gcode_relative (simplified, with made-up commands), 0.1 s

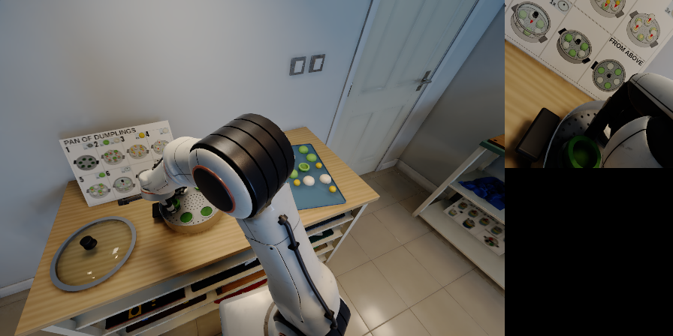R 587 309 66, 1 0 -100, 100 4 1, 28, tips 21 32 176, 21 101 177, 9 62 97, -14 58 86, -30 57 78. Base. Camera 20 135 748, 69 -21 -70, -29 -96 0

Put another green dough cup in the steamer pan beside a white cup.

G91 G1 X0.0 Y0.7 Z-1.2 A0.0 B0.0 C0.0 S24.8
